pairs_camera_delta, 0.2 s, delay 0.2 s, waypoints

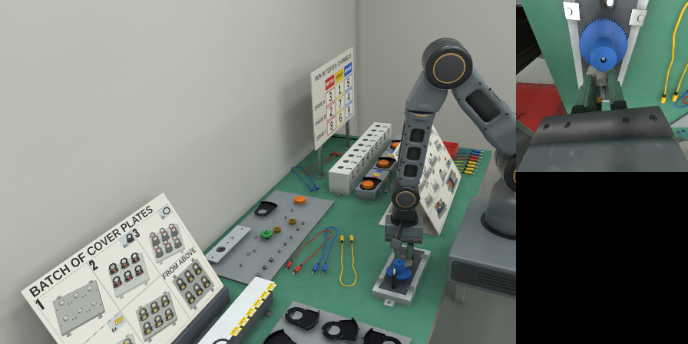R 398 221 1283, 11 89 43, -96 -3 29, 21. Base. Camera 878, -11 -89 -44

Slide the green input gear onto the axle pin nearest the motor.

position x=-44 y=-45 z=+11 rotation rx=-1.1 ry=-9.5 rz=-4.6 grip=+8 | base forward=+0 left=+0 turn_left=+0.0
